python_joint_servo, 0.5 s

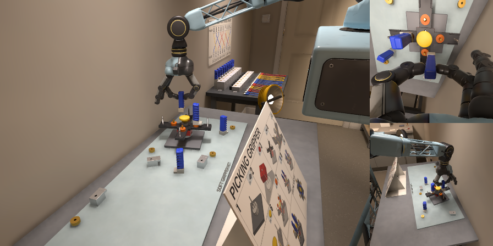R joints 74 85 73 106 -90 72 14, 634 -279 186, 0 1 -100, 95 30 1, 18, tips 0 -23 158, 30 95 176, 0 18 160, -30 95 176. Torso joints 695. Camera 173 515 505, 44 -79 -43, -88 -47 -4
arm.servo_j([1.297, 1.484, 1.268, 1.851, -1.567, 1.250, 0.237])
arm.gripper.move(0.018)
arm.move_thumb(0.000, -0.023, 0.158)
arm.move_index(0.030, 0.095, 0.176)
arm.move_middle(0.000, 0.018, 0.160)
arm.move_ring(-0.030, 0.095, 0.176)
torso.move(0.695)

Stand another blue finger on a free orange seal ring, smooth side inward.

arm.servo_j([1.326, 1.492, 1.252, 1.869, -1.582, 1.249, 0.228])
arm.gripper.move(0.004)
arm.move_thumb(0.000, -0.020, 0.157)
arm.move_middle(0.000, 0.013, 0.158)
